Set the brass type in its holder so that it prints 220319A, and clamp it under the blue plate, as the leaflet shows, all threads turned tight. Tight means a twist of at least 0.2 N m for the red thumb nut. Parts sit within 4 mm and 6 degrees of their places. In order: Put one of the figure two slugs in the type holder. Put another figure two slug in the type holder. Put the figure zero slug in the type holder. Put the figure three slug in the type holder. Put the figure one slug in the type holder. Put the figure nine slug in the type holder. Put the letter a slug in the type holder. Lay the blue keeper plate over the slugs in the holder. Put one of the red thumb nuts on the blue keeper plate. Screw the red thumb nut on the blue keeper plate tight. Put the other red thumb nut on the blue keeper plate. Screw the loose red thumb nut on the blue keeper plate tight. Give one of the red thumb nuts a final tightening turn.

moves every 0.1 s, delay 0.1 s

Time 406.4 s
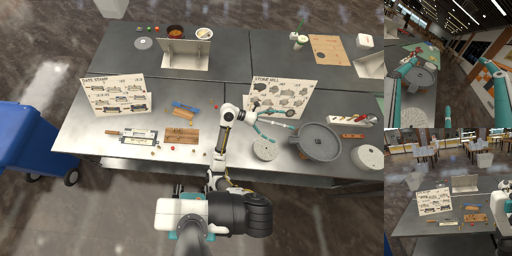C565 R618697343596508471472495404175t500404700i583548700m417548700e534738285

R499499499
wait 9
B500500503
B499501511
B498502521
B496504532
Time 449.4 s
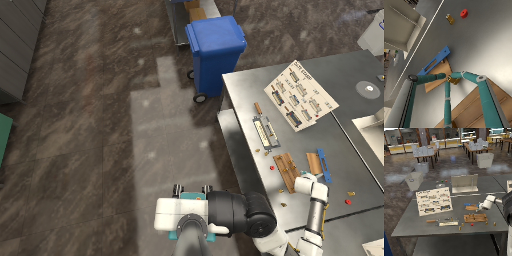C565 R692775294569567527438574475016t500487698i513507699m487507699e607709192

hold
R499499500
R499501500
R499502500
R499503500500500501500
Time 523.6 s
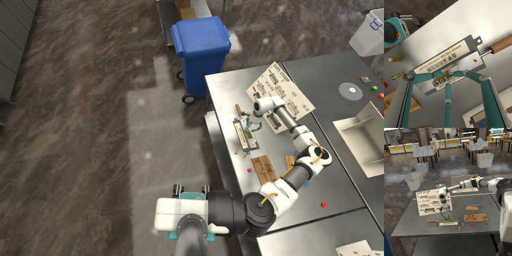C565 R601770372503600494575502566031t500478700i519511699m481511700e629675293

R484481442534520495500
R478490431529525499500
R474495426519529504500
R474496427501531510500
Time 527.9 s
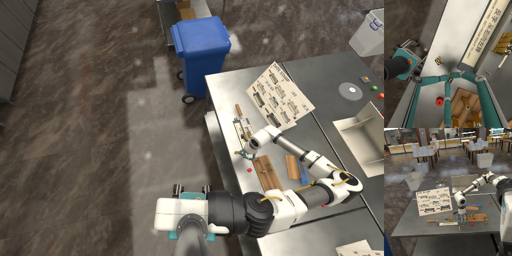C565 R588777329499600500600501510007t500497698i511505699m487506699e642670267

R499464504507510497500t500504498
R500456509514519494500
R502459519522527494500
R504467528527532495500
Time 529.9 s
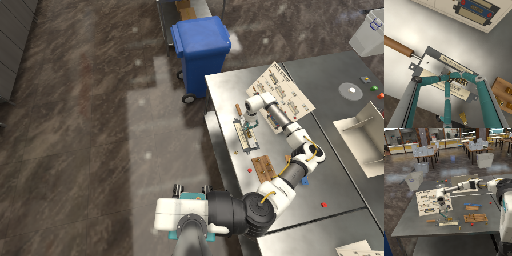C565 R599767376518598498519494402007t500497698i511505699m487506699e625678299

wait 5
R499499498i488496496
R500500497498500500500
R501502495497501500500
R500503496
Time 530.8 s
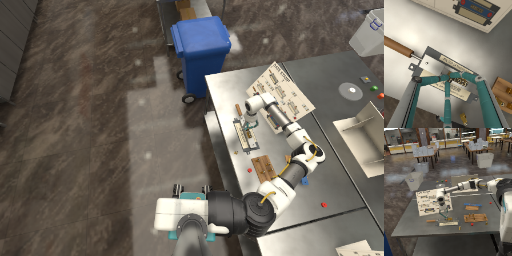C565 R599768376518598498519494402007t500497698i511505699m487506699e625679299

R500503497
R499502498
R498501498499500502500
R500500499498500506500
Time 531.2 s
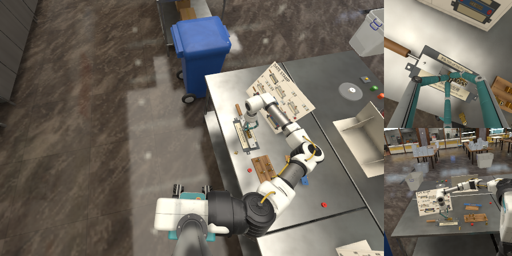C565 R599769375518598495518492402007t500497698i511505699m487506699e624679299

R504500500497500512500
R507501500497500513500t500503500m512496496
R507502499498500512500
R505503498499500509500t500503499i488497496
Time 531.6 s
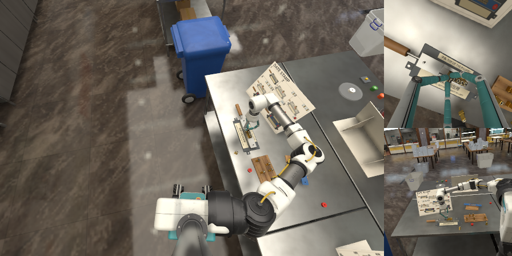C565 R600770375511599493519491402007t500496698i511505699m487506699e625680298

R502504498
R500505498
R499505499
hold
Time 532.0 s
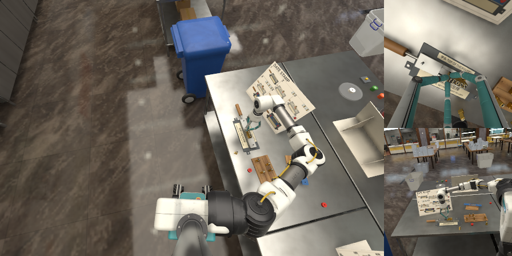C565 R601772374501600492520492402007t500496698i511505699m487506699e625681296

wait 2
Rt500502500i493498498m507498498
Rt500501500i499500500m501500500
Rt500499500i501500500m499500500
Rt500498500i501501500m499501500
Rt500497500i501501500m498501500
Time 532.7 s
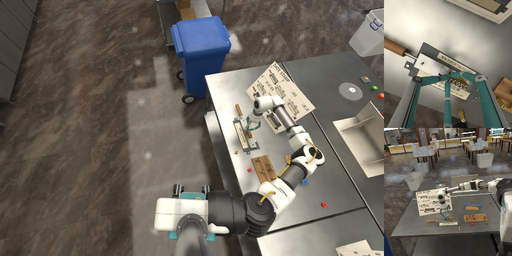C565 R601772375501600492520492402009t500496699i512506699m486507699e625681297

Rt500497500i502502500m498502500
Rt500489500i506504500m494504500
Rt500488501m495504500
Rt500490501i503502500m498502500
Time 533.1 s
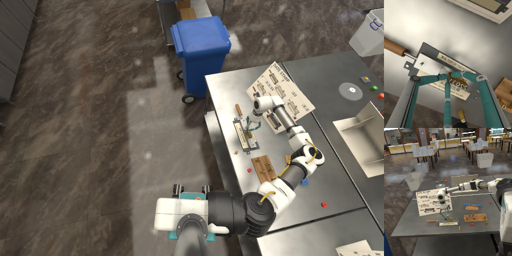C565 R601773375501600492520492402018t500490699i515508699m483509699e625681297

Ri500501500m501500500
Rm503499500
hold
hold
R499488498t500497500i501501500m498501500
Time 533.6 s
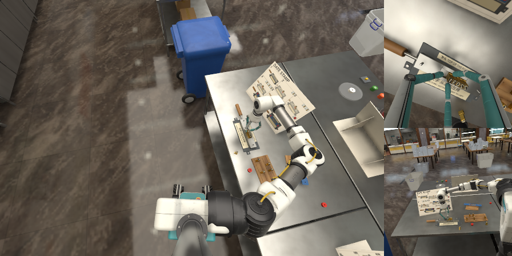C565 R601773375501600492520492402028t500480700i518510699m482510699e625681297

R498478497502499499500m498501500
R493467487510496497500
R487464475519493494500
R480470460528490491500
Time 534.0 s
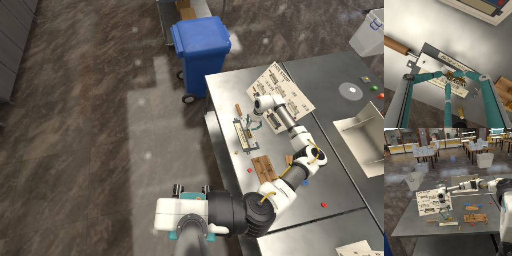C565 R600768374502600494521494402032t500477700i519511699m481511699e627679294

R474482449533488489500
R466491440529485490500
R459496433519481493500
R456496432503479497500
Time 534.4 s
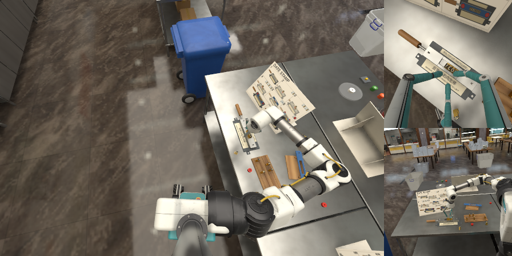C565 R595761363513596526533521408032t500477700i519511699m481511699e639672275

R458497434485480502500
R463502442474482505500
R469510452468485507500
R478517466473488507500
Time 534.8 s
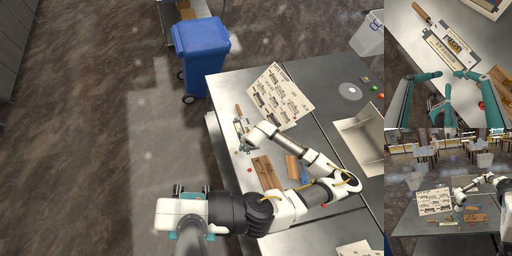C565 R584760346509596528550520416032t500477700i519511699m481511699e641670269

R486519479481492505500
R493516490
hold
R498504498
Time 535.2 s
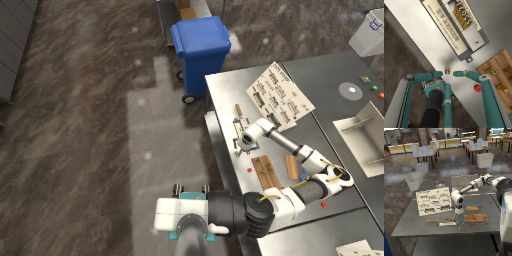C565 R576766333501600501560500420032t500477700i519511699m481511699e639674273

hold
hold
hold
R499505499t500502500i499499500m501499500
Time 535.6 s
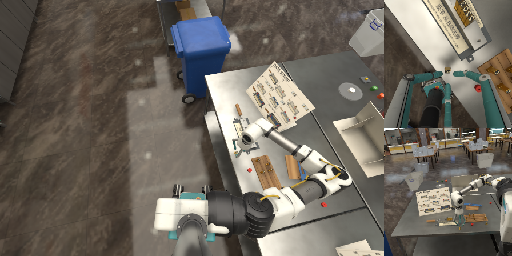C565 R576768333500600500560500420032t500477700i519511699m481511699e639675274

R498511499500499500500t500506498i493496498m507496498
R498518499500498500500t500501500i499500500m501500500
R498521499e499503501
R498519499m497502501
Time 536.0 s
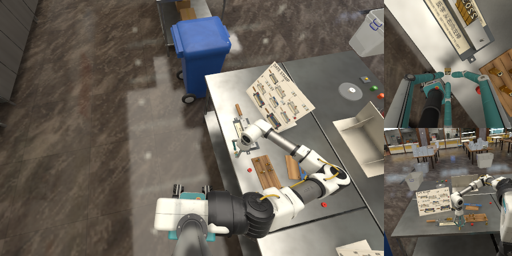C565 R576772333500600500561500421026t500480699i516510699m484510699e638676274

R499515499
Ri501500500
hold
hold
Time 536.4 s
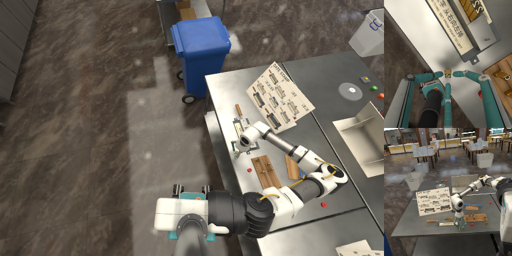C565 R576777333500600500562500421029t500479700i518511699m482511699e638677275

Rt500503500i498499500m502499500
Rt500505500i496498500m504498500
Rt500505500i496498500
Rt500505500i496498500m504498500
Rt500505500i496497500m504498500
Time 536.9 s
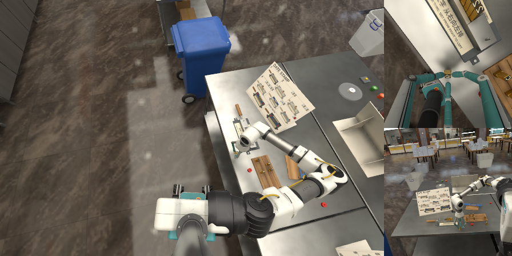C565 R576777333500600500562500421021t500484700i515509699m485509699e638677275

Rt500505500i496497500m504497500
Rt500499500i500499500m504497500
Rm504497500
Rt500499499m504498500
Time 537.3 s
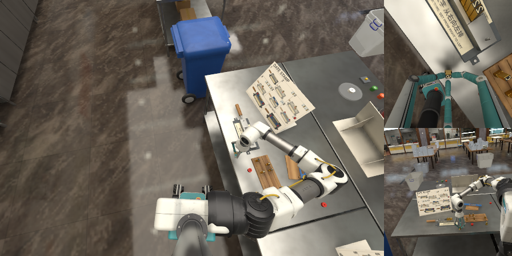C565 R576777333500600500562500421015t500486700i513509700m490506699e638677275

Rm504498500
Rm504498501
Rm504498500
Rt500503499i495497498m502498498
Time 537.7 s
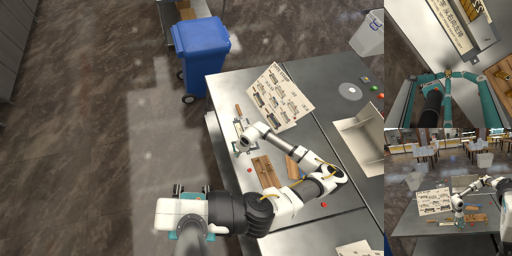C565 R576777333500600500562500421012t500485699i514508700m495503700e638677275

Rt500507498i490494496m507496496
Rt500506498i492495497m505497497
hold
hold
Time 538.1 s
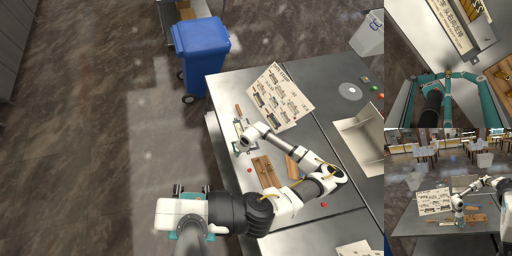C565 R576777333500600500562500421009t500486699i512508699m497502698e638677275

R498488499501501500500m505498498
R499477499502504500500i493494498
R500465502506514499500m506497498
R503459506512526498500t500505498
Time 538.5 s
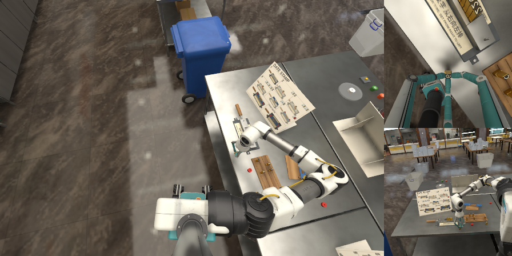C565 R576775333500600500561500421009t500486699i512508699m497502698e638677274

R506462512518535498500t500506498i491494496m507496497
R508469518523540499500t500507498i490493496
R511479522525543501500
R512487526525544504500i491493496
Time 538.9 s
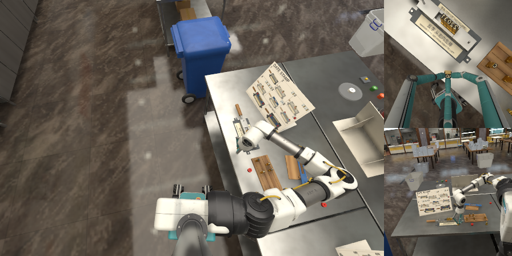C565 R578764336504599513538510408008t500486699i512508699m497502698e641672270

R513492527522545508500
R513495529519545512500
R513496530515546515500
R514496531511547517500
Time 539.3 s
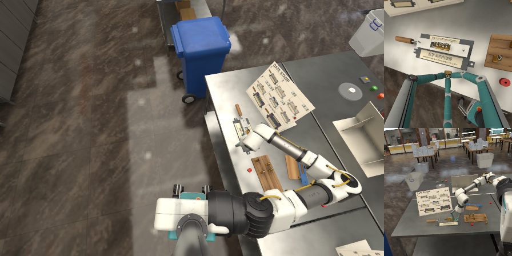C565 R583760347511593535486537408008t500486699i512508699m497501698e642671267

R514497531509547519500
R514496532507548519500e498503508
R514496532504548519500
R514496534500548518500
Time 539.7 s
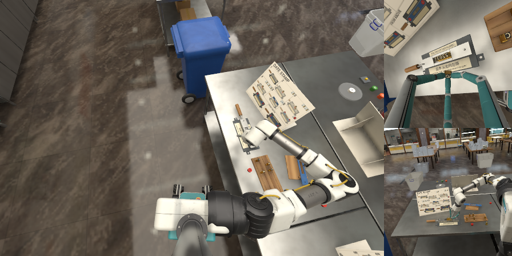C565 R588759357513591540437538432008t500486699i512508699m497501698e641673268

R515495536495548515500
R515495537490548513500
R515495540486548509500
R514498539483547506500
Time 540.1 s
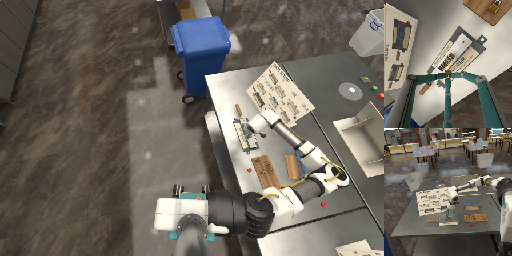C565 R593758368514594529406523474008t500486699i512508699m497501698e637677277

R511508535484544503500
R508519527487540500500i492492496m507497497
R504525515492529499500
R502523507496517498500
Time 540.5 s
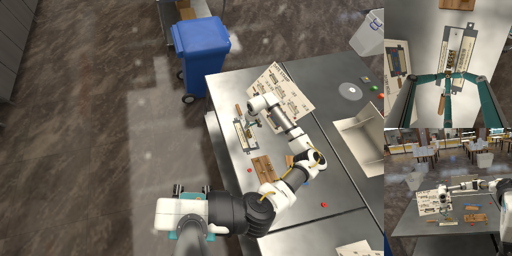C565 R597760376517598507402516513008t500486699i512508699m497501698e626683294

R500516501
hold
hold
hold
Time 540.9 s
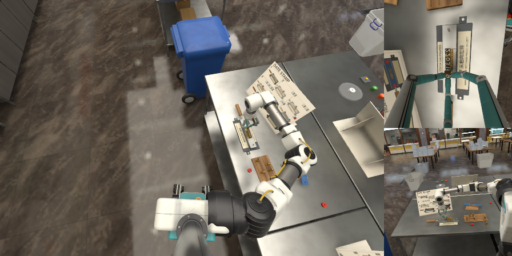C565 R599767379519598498407518532008t500486699i512507699m497502698e621686299

hold
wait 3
R499499498m506497498
R500501497499500501500
R500503496498500502500
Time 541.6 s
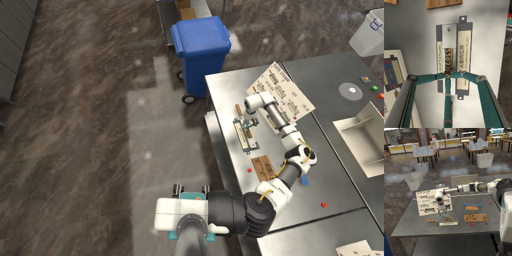C565 R599768379519598498407518532008t500486699i512507699m497502698e621686299

R500504497
R499504498
R498502498499499501500
R498501498499499502500
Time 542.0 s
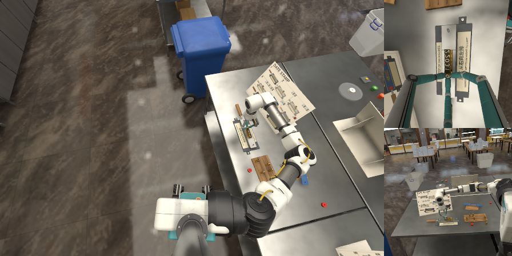C565 R599769378517598496407517531008t500486699i512507699m497502699e621687299

R501500499498500507500
R505500500498500512500
R507501499498500513500
R507503498498500512500
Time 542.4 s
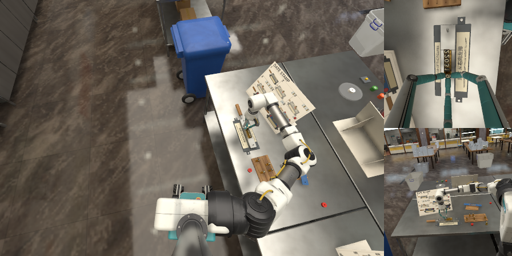C565 R599770378509599494405511531008t500486699i512507699m497502699e622687298

R504503498499500508500
R502505498
R500506498
hold
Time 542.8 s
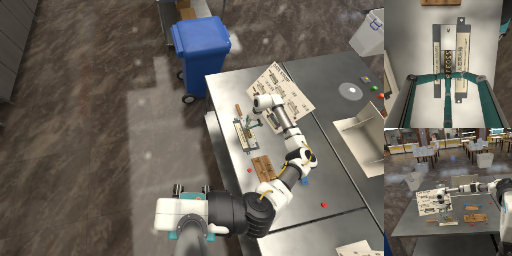C565 R600772377501600493405503530008t500486699i512507699m497502699e622688296

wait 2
Rt500504499i495496498m503499499
R499500499t500501500i499500500m501500500
Rt500499500i501500500m499500500
Rt500498500i501500500m499501500
Rt500498500i502501500m498501500
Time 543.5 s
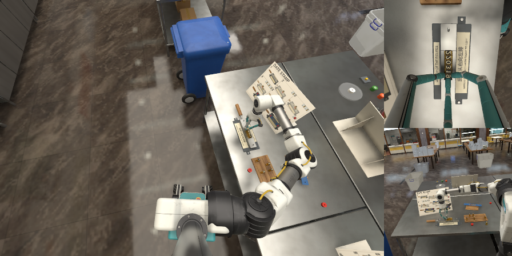C565 R600773378500600493405502530010t500485699i513508699m497502699e622689296

Rt500497500i502501500m498501500
Rt500494500i505502500m491505500
Rt500496500i503502500m488507500
Rt500499500i502501500
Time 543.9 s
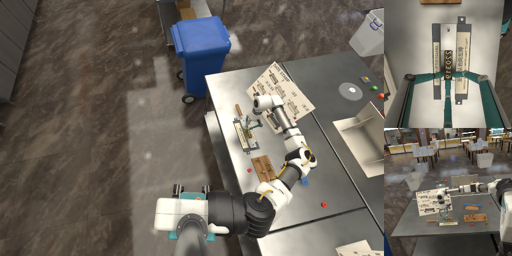C565 R600773377500600493405502530022t500479699i517510699m490506699e622689296

hold
hold
hold
R499491499
R499483499
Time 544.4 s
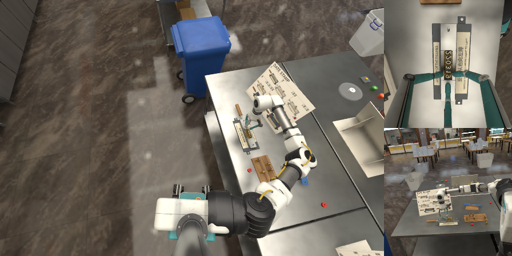C565 R600773377500600493405502530028t500480699i518511699m483510699e622689296

R498472499
R498467499
R499469499
R499475499
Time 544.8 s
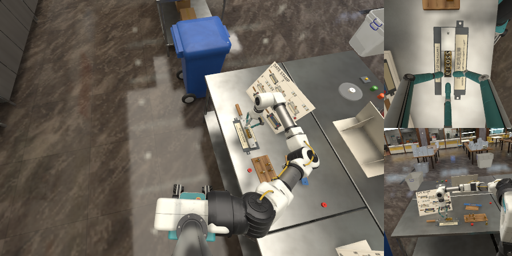C565 R600765378500600493405502530028t500480699i518511699m483510699e623686296

R499485498
R499491499
hold
R499497499
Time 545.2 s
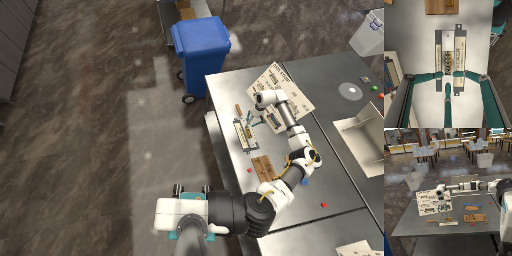C565 R600761377500600493405502530028t500480699i518511699m483510699e624684296

hold
hold
B499504500
B495516500
B491530500
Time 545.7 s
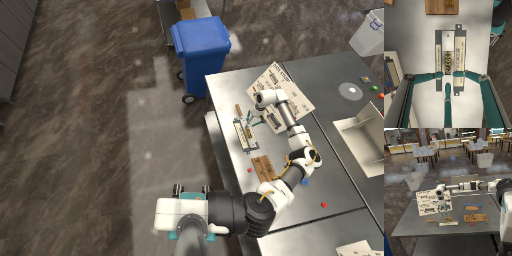C565 R600761377500600493405502530028t500480699i518511699m483510699e624684296

B488539501
R490495499500500499500 B489537501
B493525500
hold
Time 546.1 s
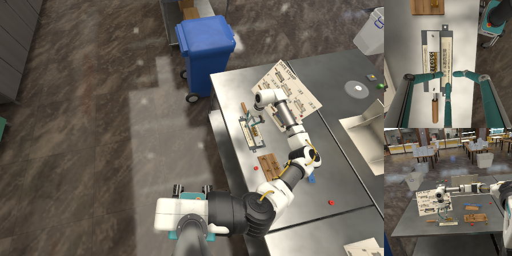C565 R597760378500600493405503530028t500480699i518511699m483510699e622684297

hold
hold
hold
hold
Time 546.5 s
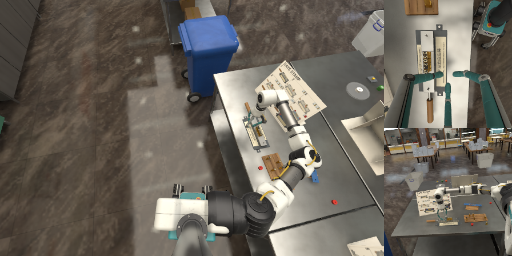C565 R603761377501600493405503531028t500480699i518511699m483510699e627684296

hold
hold
hold
hold
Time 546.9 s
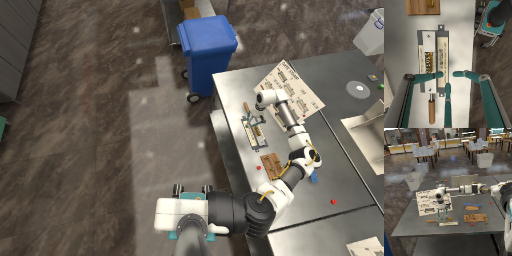C565 R599761377500600493405502531028t500480699i518511699m483510699e623684296

hold
hold
hold
hold
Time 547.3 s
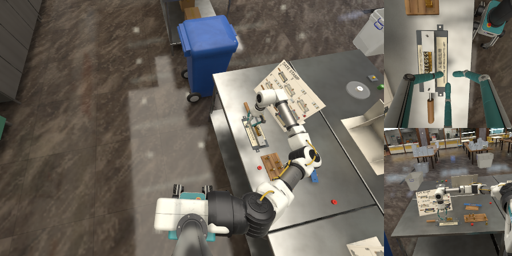C565 R600761377500600493405502531028t500480699i518511699m483510699e624684296

R501498488501499500500t500498500i502501500m498501500
R503498476502499499500
R508498456506497498500
R511499439510496497500
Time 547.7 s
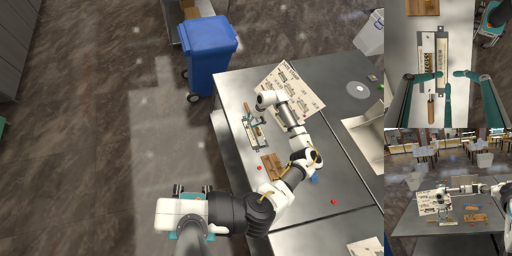C565 R600761376500600493405502530030t500479699i519511699m482510699e626684294

R514499424515494494500
R513498415518492492500
R512498411517491491500
R511498410513490492500
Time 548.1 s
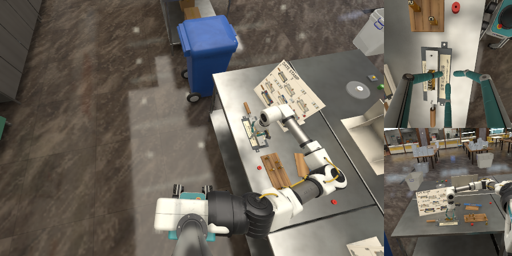C565 R605761356507599508403505526032t500478699i520512699m481511699e639677271

R510498412507490493500
R512498413501490494500
R513498414496490495500
R515498415493490496500
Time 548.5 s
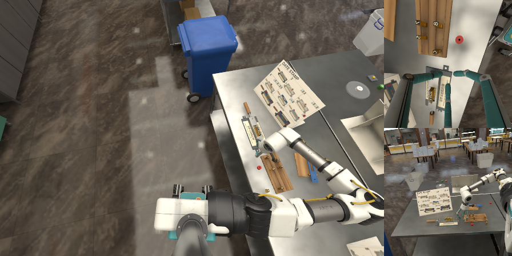C565 R610761330514597521402511516032t500478699i520512699m481511699e646656248

R515498416490490500500e491436457
R516498416487491503500
R517498417486491508500
R518500418486492510500
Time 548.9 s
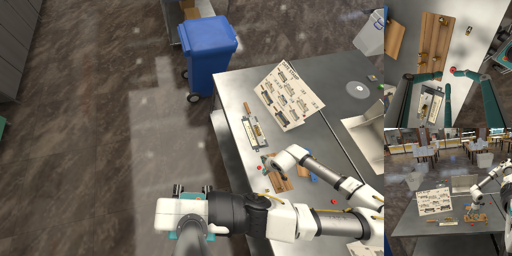C565 R615761304515598514401514504032t500478699i520512699m481511699e644636234

R518506427489493511500
R515513438493495509500
R510518458496496506500
R505519476
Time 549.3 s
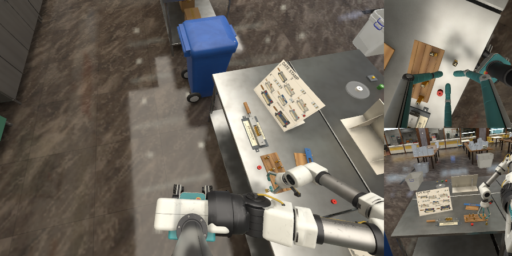C565 R619762282505600503400505495032t500478699i520512699m481511699e638620227

R501514490
R499508497
hold
hold
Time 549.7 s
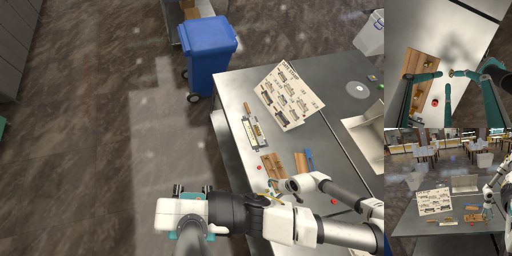C565 R621767273501600500400501493032t500478699i520512699m481511699e638620227

hold
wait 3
R497500501
hold
hold
